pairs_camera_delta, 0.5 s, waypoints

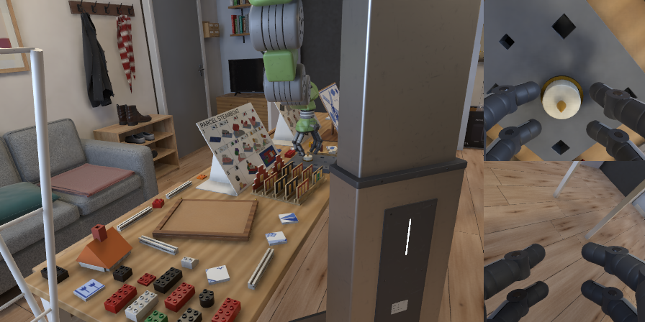R 600 161 1341, 0 9 100, 75 -66 6, 29, tips 18 -23 147, 18 22 147, -18 22 147, -18 -22 147. L 286 -43 1414, 7 94 32, -96 16 -24, 40, tips 19 28 147, 18 -28 146, -18 -28 146, -18 28 146. Base. Camera 1278, -7 -94 -34

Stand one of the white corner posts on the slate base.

R: position x=+0 y=+0 z=+0 rotation rx=+0.0 ry=+0.0 rz=-0.1 grip=+1 thumb thumb_x=+0 thumb_y=+0 thumb_z=+0 index index_x=+0 index_y=+0 index_z=+0 middle middle_x=+0 middle_y=+0 middle_z=+0 ring ring_x=+0 ring_y=+0 ring_z=+0 | L: position x=-75 y=-154 z=-24 rotation rx=+0.8 ry=+2.6 rz=+2.4 grip=-9 thumb thumb_x=+0 thumb_y=-6 thumb_z=-1 index index_x=+0 index_y=+5 index_z=+0 middle middle_x=+0 middle_y=+5 middle_z=+0 ring ring_x=+0 ring_y=-5 ring_z=+0 | base forward=+0 left=+0 turn_left=+0.0
